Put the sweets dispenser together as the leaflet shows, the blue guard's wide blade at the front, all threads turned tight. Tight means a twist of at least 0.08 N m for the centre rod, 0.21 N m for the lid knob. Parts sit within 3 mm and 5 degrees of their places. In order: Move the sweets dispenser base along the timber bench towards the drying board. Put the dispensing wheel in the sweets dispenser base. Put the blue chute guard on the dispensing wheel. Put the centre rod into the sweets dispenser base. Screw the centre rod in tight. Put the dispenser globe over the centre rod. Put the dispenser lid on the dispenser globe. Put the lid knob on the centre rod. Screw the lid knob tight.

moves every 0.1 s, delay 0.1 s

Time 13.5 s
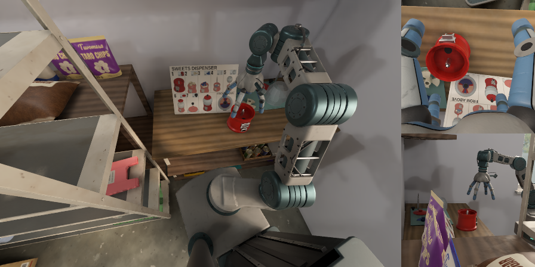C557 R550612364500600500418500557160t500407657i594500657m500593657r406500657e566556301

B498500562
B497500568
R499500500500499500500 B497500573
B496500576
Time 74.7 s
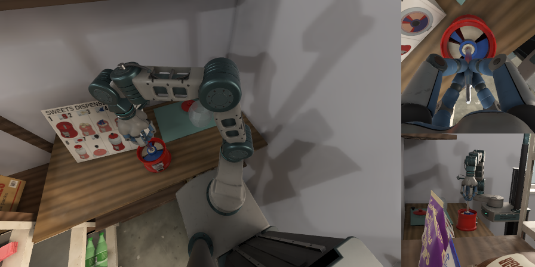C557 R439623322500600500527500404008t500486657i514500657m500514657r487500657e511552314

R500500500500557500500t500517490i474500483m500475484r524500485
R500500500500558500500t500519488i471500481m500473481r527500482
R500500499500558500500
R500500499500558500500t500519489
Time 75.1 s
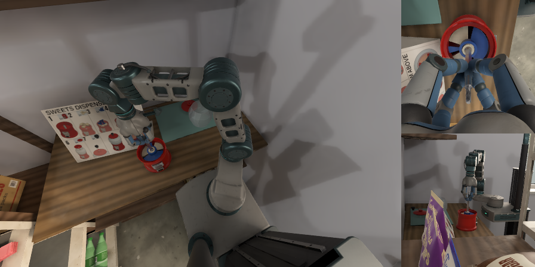C557 R440623322500600500446500416008t500486657i514500657m500513657r488500657e511552314

R500499499500558500500m500473482e499504499
R500499499500558500500
R500500499500558500500
R499500499500558500500
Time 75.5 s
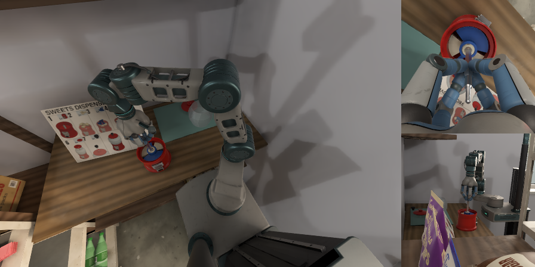C557 R440623322500600500401500486008t500486657i514500657m500513657r487500657e511553314

R500500499500557500500
R500500499500557501500
R499500499500558500500
R499500499499558500500
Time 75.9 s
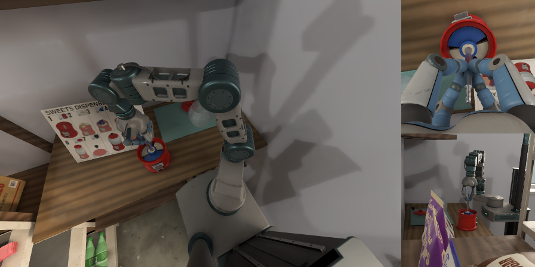C557 R440623322500600500425500566008t500486657i513500657m500513657r487500657e511552314

R499500500500558500500
R499500499500558501500e501503499
R499500499500558501500
R499500500500557501500
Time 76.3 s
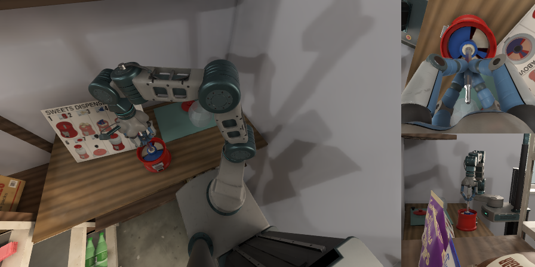C557 R440623322500600500501500600008t500486657i513500657m500513657r487500657e511553314

R499500500500557500500
R499500500500558500500
R499500500500558500500
R499500500500558500500
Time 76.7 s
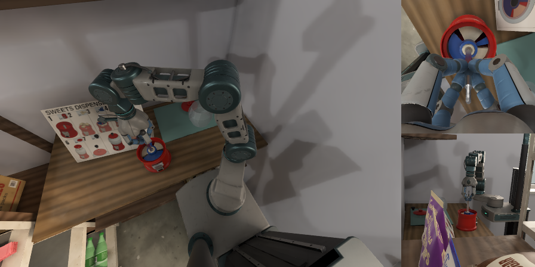C557 R440623322500600500576500565008t500486657i513500657m500513657r487500657e511553314

R499500500500557500500e501504498
R499500500500539501500
R499500500500516501500
hold
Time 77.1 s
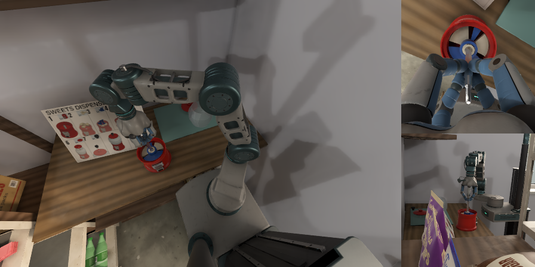C557 R439623322499600500600501504008t500486657i514500657m500513657r488500656e511554313

hold
Rt500516491i475499484m501476484r523499485
Rt500507497i489500495m500490495r510500495
Rt500499500i501500500m500501500r499500500
Rt500497500i503500500m500503500r497500500
Rt500496500i504500500m500504500r496500500
R500500500t500493500i507500500m500506500r493500500
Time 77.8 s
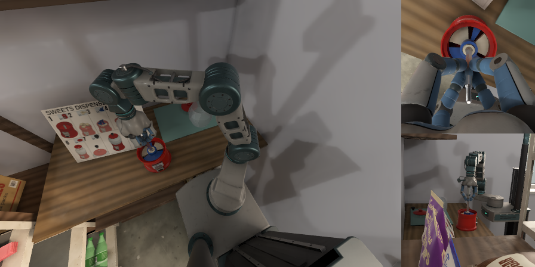C557 R439623322499600500600501504013t500484657i516500658m500517657r485500657e511554313

Ri506500500m500507500r493500500
Ri504500500m500504500
R500500500500499500500
R500500501500481500500
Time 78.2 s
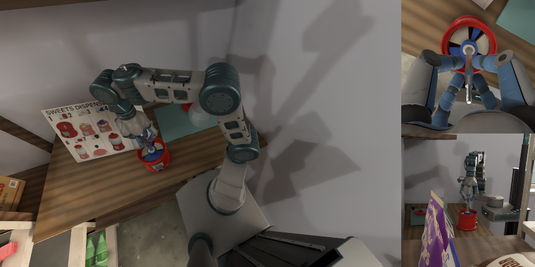C557 R440623322499600500600501504026t500478657i522500658m500523657r478500657e511554313

R500500501500458500500
R501500500500445500500
R501500500500442500500
R500500500500442500500
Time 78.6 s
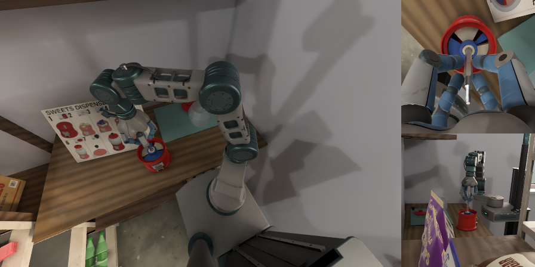C557 R440623322499600500579501561026t500478657i523500658m500523657r477500657e512554314

R500500500500443500500
R500500500501443500500
R500500500501442500500
R500500500500442500500
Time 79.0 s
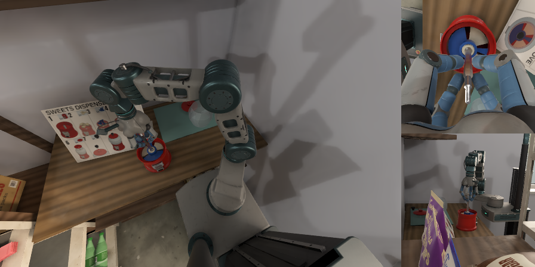C557 R440623322500600500506500600026t500478657i523500658m500523657r477500657e511553314

R500500500500442499500
R500500500500442500500e499504499
R500500500500442500500
R501500500500442500500
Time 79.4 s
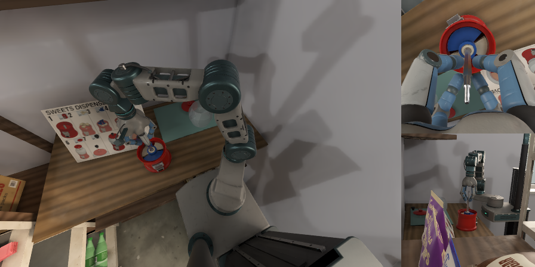C557 R440623322500600500428500570026t500478657i523500658m500523657r477500657e511553314

R499500500500442500500
R499500500500443500500
R501499500500443500500
R501500500501442500500
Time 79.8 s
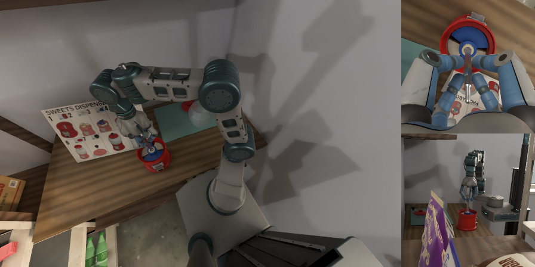C557 R440623322500600500400500491026t500478657i523500658m500523657r477500657e511553314

R500500500501442500500
R499500499500442500500
R500500500500442500500
R500500501500442500500
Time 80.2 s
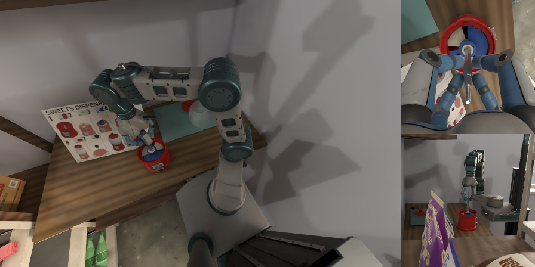C557 R440623322500600500442500419026t500478657i523500658m500523657r477500657e511552314

R500500500500442500500
R500500500501443500500
R500500500501444500500
R500499499500461500500
